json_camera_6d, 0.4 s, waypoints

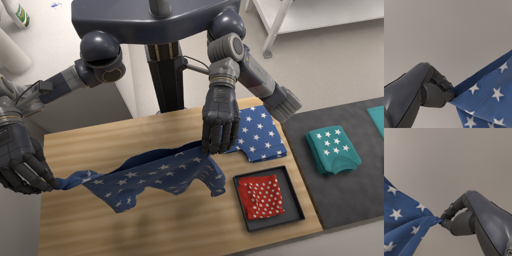R -300 114 475, 38 83 41, 39 26 -88, 0, tips 15 41 125, 22 52 126, 9 53 127, -13 47 122, -28 49 109. L 37 46 510, -9 93 37, 8 -36 93, 0, tips 15 -42 124, 22 -51 126, 4 -47 125, -13 -47 122, -28 -49 110. Base. Camera 1852, 1 -40 -92
{"right": {"position": [-0.300, 0.114, 0.475], "rotation": [0.839, -0.496, 0.225, 0.392, 0.262, -0.882], "gripper": 0.000, "thumb": [0.015, 0.041, 0.125], "index": [0.022, 0.052, 0.126], "middle": [0.009, 0.053, 0.127], "ring": [-0.013, 0.047, 0.122], "little": [-0.028, 0.049, 0.109]}, "left": {"position": [0.037, 0.046, 0.510], "rotation": [-0.992, -0.119, 0.044, 0.084, -0.360, 0.929], "gripper": 0.000, "thumb": [0.015, -0.042, 0.124], "index": [0.022, -0.051, 0.126], "middle": [0.004, -0.047, 0.125], "ring": [-0.013, -0.047, 0.122], "little": [-0.028, -0.049, 0.110]}, "base": [0.000, 0.000, 0.000]}

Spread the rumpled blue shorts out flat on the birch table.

{"right": {"position": [-0.301, 0.114, 0.475], "rotation": [0.839, -0.496, 0.226, 0.393, 0.264, -0.881], "gripper": 0.000, "thumb": [0.021, 0.082, 0.100], "index": [0.018, 0.027, 0.113], "middle": [0.005, 0.039, 0.119], "ring": [-0.013, 0.047, 0.122], "little": [-0.028, 0.049, 0.109]}, "left": {"position": [0.037, 0.046, 0.510], "rotation": [-0.992, -0.122, 0.042, 0.083, -0.360, 0.929], "gripper": 0.001, "thumb": [0.021, -0.081, 0.100], "index": [0.018, -0.026, 0.113], "middle": [0.005, -0.035, 0.118], "ring": [-0.013, -0.048, 0.121], "little": [-0.027, -0.050, 0.110]}, "base": [0.000, 0.000, 0.000]}
